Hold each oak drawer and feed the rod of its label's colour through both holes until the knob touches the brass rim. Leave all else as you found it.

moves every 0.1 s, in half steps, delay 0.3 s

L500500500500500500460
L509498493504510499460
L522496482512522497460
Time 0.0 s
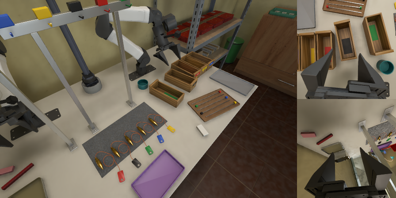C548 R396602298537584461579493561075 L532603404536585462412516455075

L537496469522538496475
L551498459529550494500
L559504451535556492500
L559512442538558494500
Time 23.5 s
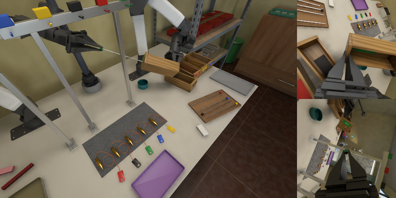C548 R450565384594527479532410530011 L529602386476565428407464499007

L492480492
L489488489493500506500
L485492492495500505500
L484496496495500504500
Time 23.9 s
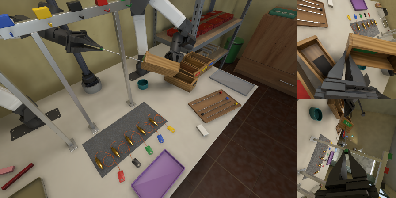C548 R450565384594527479532410530011 L529602386474564428408462499007

L488492501
L492486502
L485484498498498507500
L478486494499498511500
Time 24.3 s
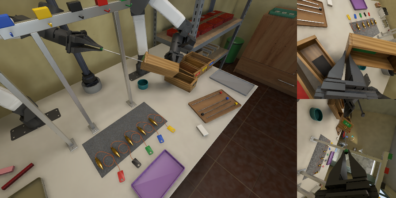C548 R450566384594527479532410530011 L528603386474564428407462500007

L477488492
hold
hold
L488490495
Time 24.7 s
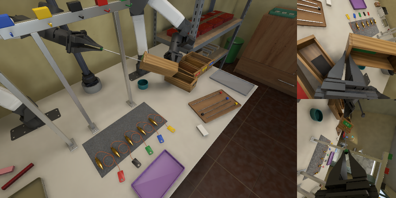C548 R450566384594527480532410530011 L527602386474564428407462500007

R502496501
R515508496 L493488496496498507500
R534520495502500499500 L496486495495498505500
R561534496
R587540499
R601540503501502498500
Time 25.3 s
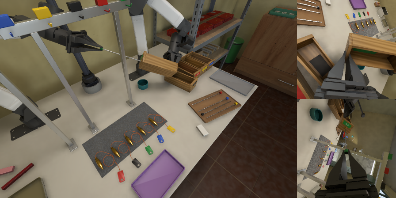C548 R451566384594527479532410530011 L526602386473564428408461500007

R605538504
R607536504503500497500
R608534501
R592528502
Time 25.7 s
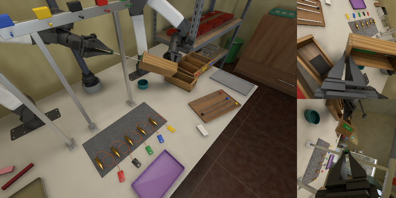C548 R463571383594527480532410529011 L526602386473564428408461500007

R567520502
R542510501
hold
R513500501499502498500
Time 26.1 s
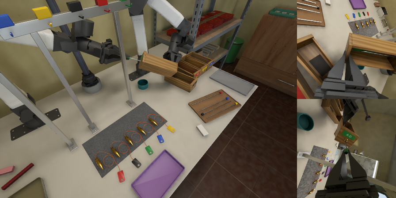C548 R480578384594526480531409528011 L526602386473564428408461500007

hold
hold
R503498497500502500500 L490486501497496503500
R499500498 L483484505
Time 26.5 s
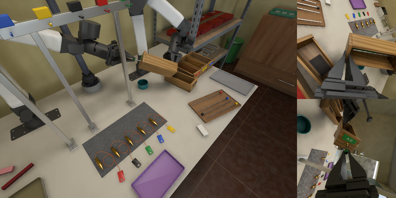C548 R483579384594526480531409528011 L526602386473564428408461500007

R499500496 L477484506499496502500
L474486503
L475486501
R499500496
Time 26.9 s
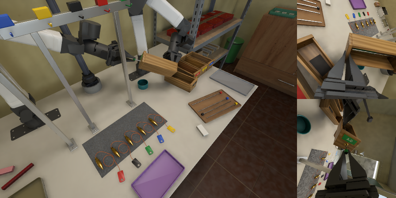C548 R483579384595526480531409528011 L526601386475565428407463499007

L482492497498500507500
L481496493497504511500
L482496495497502511500
L484496496497500513500
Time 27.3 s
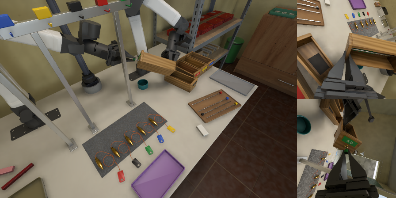C548 R483579384595526480531409528011 L524601387476565428407463498007

L483494498497498511500
L481492499498498509500
L482484495495500505500
L483478490493502504500
L478482489492504510500
L474486489492504515500
L473484491494502514500
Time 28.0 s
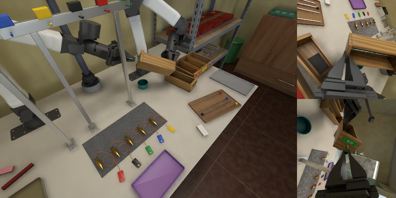C548 R483579384594526480531409528011 L524600387476565428407463498007

L474482495493498512500
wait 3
L491488490492502508500
L503494489491504507500
L499494488
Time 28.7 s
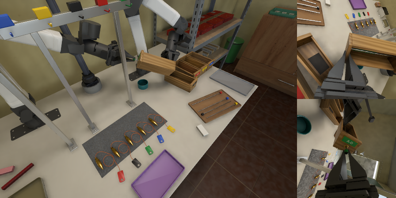C548 R483579384594526480531409528011 L524600387476565428407464498007

L493490489493502506500
L489486491493500506500
L487486491
L486488495496498507500
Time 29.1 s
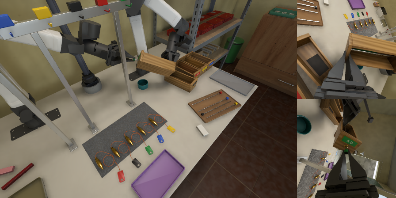C548 R483579384594526480531409528011 L524601386474564428407462500007

L486490502498498507500
L488488503499496504500
L490484501499498502500
L488482493495500504500
L484484488492504508500
L477490492495502512500
L472494497496500516500
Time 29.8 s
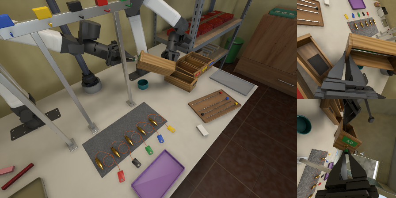C548 R483579384594526480531409528011 L524601386475565428407463499007

L471492500497500513500
L469488500497498511500
L468488496497502513500
L464490491496506516500
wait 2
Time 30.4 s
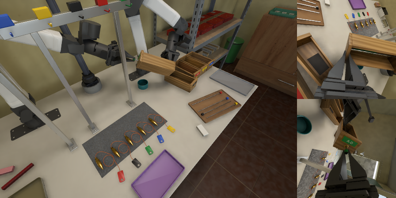C548 R483579384594526480531409528011 L524601387476565427407464498007

hold
L472490489494506514500
L480490487493506512500
L481492491493504512500
L481492497497500511500
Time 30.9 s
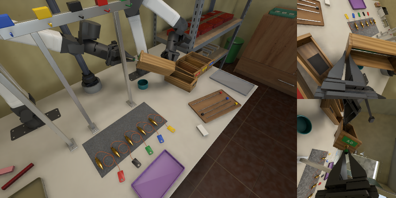C548 R483579384594526480531409528011 L524601386476565428407464499007

L480490501
L482488501498498507500
L482484495496502507500
L482480488494504508500
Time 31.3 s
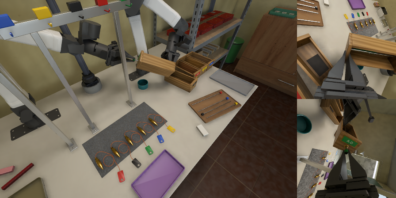C548 R483579384594526479531409528011 L524601386475564427407463499007

L478488489493506512500
L471494493495506514500
L473494499497502513500
L474490503497498511500
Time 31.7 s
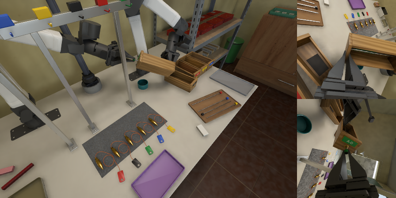C548 R483579384594526479531409528011 L523601386474564428407463500007

L475490501496500509500
L476490494496504509500
L478490494
hold
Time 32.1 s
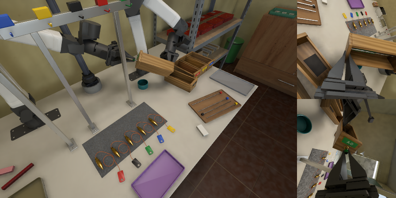C548 R483579384594526480531409528011 L522601386473563427408461500007

hold
R510504497499500502500 L484486494
R516510498497498503500 L488484493495502505500
R523508500
R525506501500498500500
R521504500
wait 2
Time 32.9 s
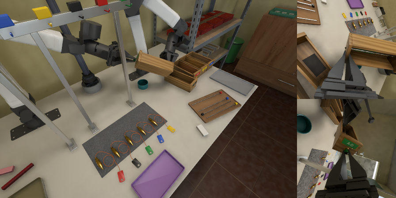C548 R485580384594527480532410529011 L522601386473563428408460500007

R506500498499500498514
R499500496
R485498498500500500500
R471500500
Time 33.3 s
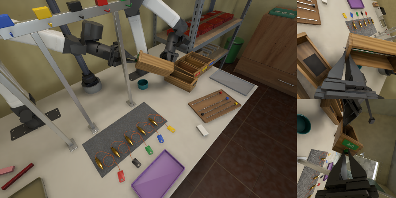C548 R485580384594527480532410529015 L522601386473564428408461500007

R468496496
R470492496
R479490498
L492484494
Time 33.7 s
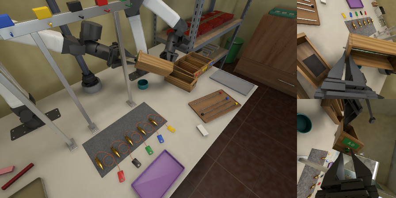C548 R483580384594527480532410530025 L521601386472563428408461501007

hold
hold
R467494493 L495488495
R441486489 L497490497
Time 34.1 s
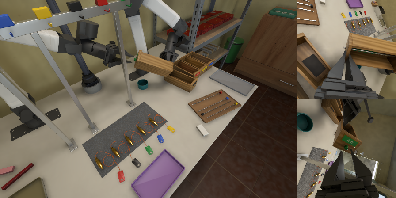C548 R481579384594526481531410529025 L521601386472563428408461502007

R424476488
R422470488 L500492494497498505500
R431474490 L512500490503502503500
R442484491 L525508487510510497500
R461494494 L531514477520522490500
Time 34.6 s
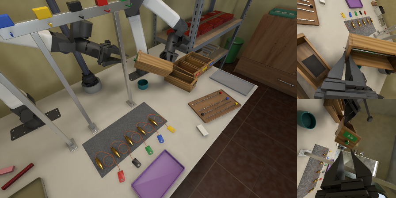C548 R472576383595526481531410529025 L521601386472563428408461502007

L528516467530532481500
R488502495 L524514460537538475500
L524514458538538473500
L523514456540538472500
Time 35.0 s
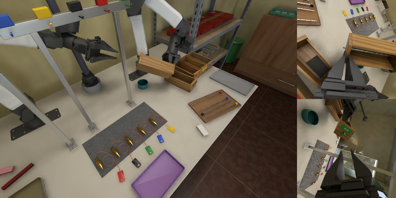C548 R464572383595526481531410529025 L524604384469571436406465507007

L521514455540538472500
L521514455540540470500
L523514454539540468500
L523514454541540468500
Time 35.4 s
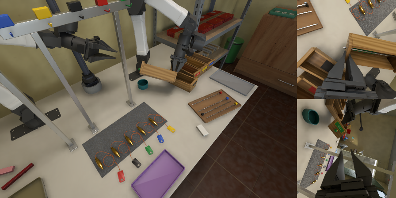C548 R464572383594527481531410529025 L528608378471589464405479523007

L520516453543538467500
L518516453541538468500
L515518456539536468500
L514516461536534471500
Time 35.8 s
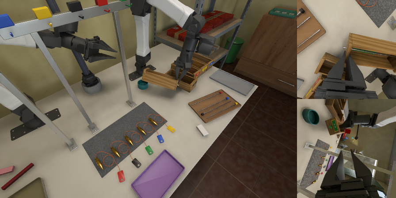C548 R464572383594527481531410529025 L533611371484598493410489542007

L512516468531528477500
L506524478524522483500
L499532488518514489500
L496526495511508493500
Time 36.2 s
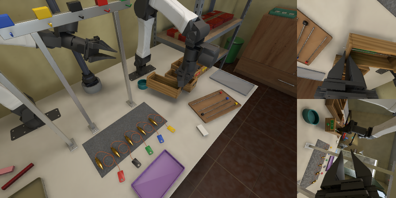C548 R464572383594527481531410529025 L536615364505599516419494559007

hold
hold
hold
R498502499 L492524508505502505500
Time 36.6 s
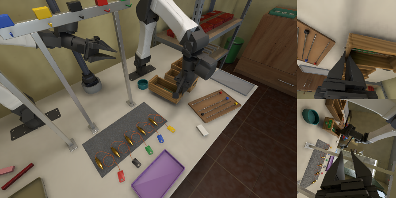C548 R464572383594527481531410529025 L537619362514596524424495565007

R500500500 L492538510
L492546510504502505500
L494540508
L493526506
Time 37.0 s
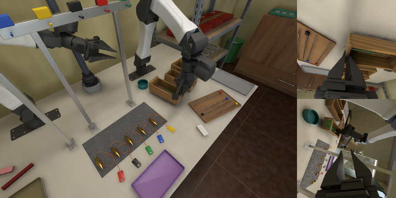C548 R464572383594527481531410529025 L537622362514596524424495565007

L493514506503502503517
L495508505503500503500
L497504503501500502500
hold
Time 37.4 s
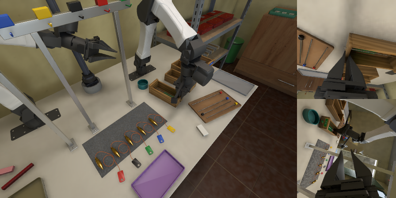C548 R464572383594527481531410529025 L537625362514596524424495565007

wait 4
L502478501500500500500
L507452502499500498500
L520426497503504495500
L540418487504510491500
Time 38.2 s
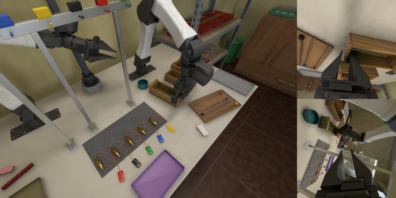C548 R464572383594527481531410529025 L537625362514596524424495565024

L582434473507524479500
L618466461512536470500
L635494455518544466500
L632504453520544467500
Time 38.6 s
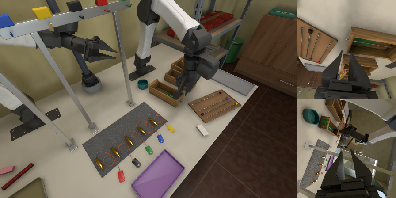C548 R464572383594527481531410529025 L541614361517595525426496568024

L620506454519540470500
L605508459515532473500
L579524472513524480500
L552538486511516489500
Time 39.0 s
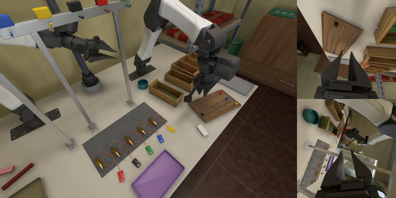C548 R464572383594527481531410529025 L563612352543586526447501585024

L529536494
hold
hold
hold
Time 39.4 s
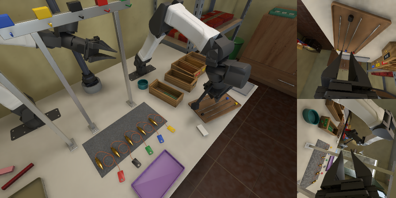C548 R464572383594527481531410529025 L573616349553581525457500590024

L520522505496500507492
L535536505490500515500
L548548508486500523500
L550552509484502523500
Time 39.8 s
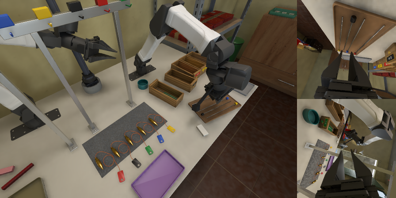C548 R464572383594527481531410529025 L574617348553581524458501591022

L543550507487502520500
L531550506490502515500
L516550506495500512500
L504548507498500509500
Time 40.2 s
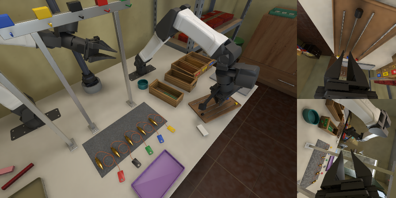C548 R464572383594527481531410529025 L581625350542589517458502591016

L498536507
hold
L493526504
hold
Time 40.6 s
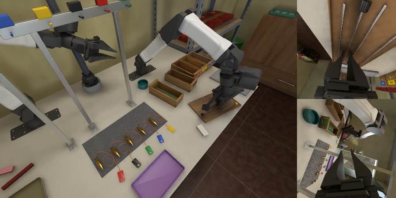C548 R464572383594527481531410529025 L583630351538591515458503591016

hold
L493528506
L493532504504500505484
L491532507
L491532511
L489532511
hold
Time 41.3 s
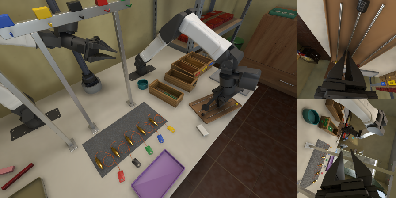C548 R464572383594527481531410529025 L583630351538591515458503591003

hold
hold
hold
R510500497486500502500 L493480506501502502500
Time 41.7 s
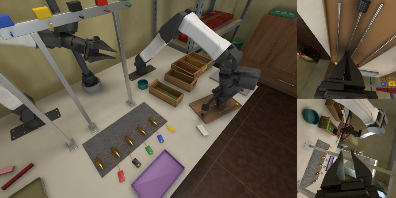C548 R464572383594527481531410529025 L583630351539591515458504590003

R520502497472498504500 L491434505496502499500
R529506500456494506500 L460416513491512507500
R536508503448490506500 L430410517483522513500
R538508504442490508500 L401416525476530517500
R536508504440488508500 L380428537473534522500
R537506506440488508500 L369442544473536524500
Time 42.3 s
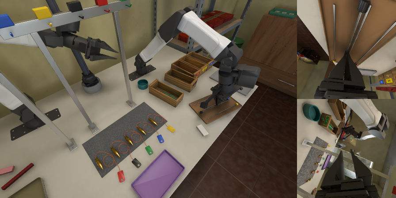C548 R466574383594526479533417545025 L579625353536593513461502592003

R536508504440488508500 L362454550474536526500
R536510504440488508500 L358460556476536525500
R536510504440488508500 L355462561475536523500
R538510504439488511500 L358464558475534521500
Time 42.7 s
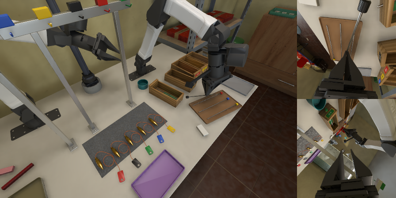C548 R471576383594524478533438571025 L562614357526596495476512596003

R538510502439488511500 L367466551474532520500
R538508502438488509500 L383468543476528519500
R536508504438488509500 L396470537478526517500
R535508505440490508500 L413474530481522514500
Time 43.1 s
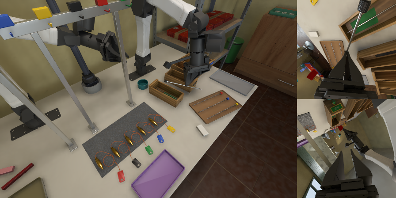C548 R477579384595522477529474592025 L537607368509597475496525597003

R534506503444490509500 L426480527484518511500
R530506502450490508500 L451486518
R528508505458490507500
R528510505466492505500 L487496506497502503500
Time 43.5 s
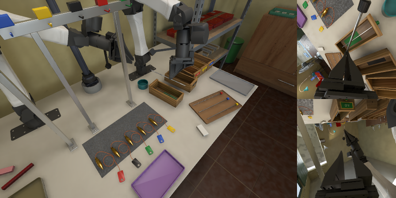C548 R481581385595520477522506597025 L522603373497593464506536593003

R528508505472494504500
R522504504482496503500
hold
hold
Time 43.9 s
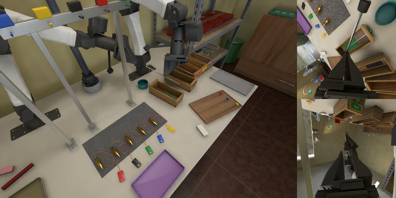C548 R486583385595519477515535592025 L517601375494592461509540591003

hold
R520500497500498500500 L494498500
R533502493 L498496499498500501500
R542504488502498499500
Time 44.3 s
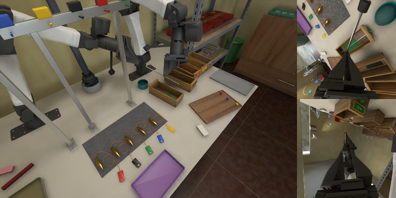C548 R487584385595519477514540590025 L517601375494592461509540591003

R544506488502498499500
R539506491
R534506495
R522504498
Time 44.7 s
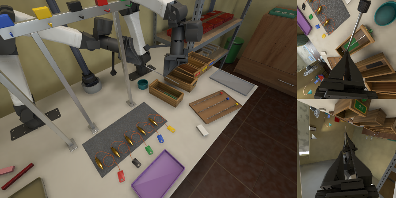C548 R491584383596519478513540591025 L517601375494592461509540591003

hold
R511498501
hold
R509500504
